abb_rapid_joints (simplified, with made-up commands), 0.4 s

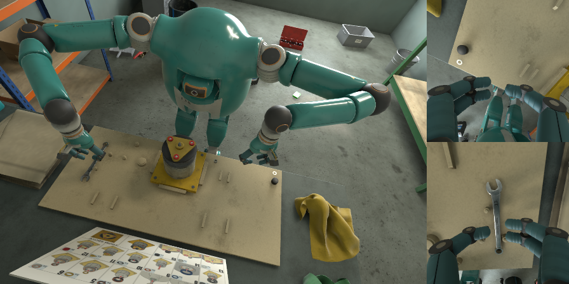R joints 78 81 -62 111 -92 82 -41, 460 -301 54, 0 1 -100, 1 -100 -1, 22, tips 0 -20 130, 12 19 131, -12 19 131. L joints 81 92 -57 138 -83 85 3, 342 268 115, -1 0 -100, 44 -90 0, 21, tips 0 20 129, 12 -18 131, -12 -18 131. Torso joints 428. Base. Camera 774 139 766, -59 -4 -81, -23 97 12
T_ROB_R: MoveAbsJ [78.3,80.6,-61.6,111.2,-91.9,82.0,-41.0], v10, fine, tool0;
T_ROB_R: g_MoveTo 22.1;
T_ROB_R: Set_thumb [0.0,-20.1,129.6];
T_ROB_R: Set_index [11.5,18.9,130.9];
T_ROB_R: Set_middle [-11.5,19.3,131.1];
T_ROB_L: MoveAbsJ [81.5,92.2,-56.7,137.9,-83.3,84.6,3.3], v10, fine, tool0;
T_ROB_L: g_MoveTo 20.8;
T_ROB_L: Set_thumb [0.0,19.6,129.4];
T_ROB_L: Set_index [11.5,-18.3,130.7];
T_ROB_L: Set_middle [-11.5,-18.2,131.2];
Set_torso [428.4];
Set_base [0.0,0.0,0.0];

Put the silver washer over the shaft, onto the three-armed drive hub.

T_ROB_R: MoveAbsJ [78.3,80.5,-61.6,111.1,-91.9,82.1,-41.0], v10, fine, tool0;
T_ROB_R: g_MoveTo 22.6;
T_ROB_R: Set_thumb [0.0,-20.7,129.6];
T_ROB_R: Set_index [11.5,19.0,130.8];
T_ROB_R: Set_middle [-11.5,19.4,131.0];
T_ROB_L: MoveAbsJ [68.3,108.8,-60.6,138.8,-87.7,69.1,-12.3], v300, fine, tool0;
T_ROB_L: Set_thumb [0.0,19.9,130.0];
T_ROB_L: Set_index [11.5,-18.0,130.6];
T_ROB_L: Set_middle [-11.5,-18.4,131.1];
Set_base [0.1,0.1,0.0];
